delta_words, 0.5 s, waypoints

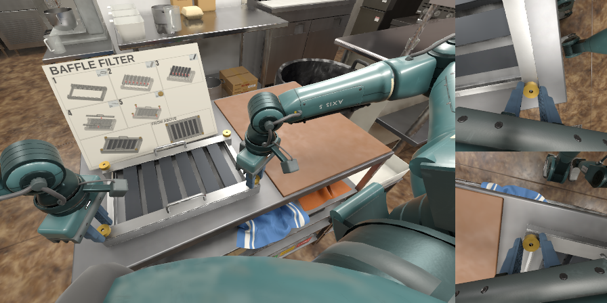R 71 433 318, 0 100 0, -65 0 -76, 29. L -268 427 181, 0 100 0, -3 0 -100, 26. Base. Head -30 46. Camera 489, 0 72 69, 100 0 0

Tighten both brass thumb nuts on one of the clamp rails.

R down 2 cw 66 close 29 L down 4 cw 66 close 26 B500500500
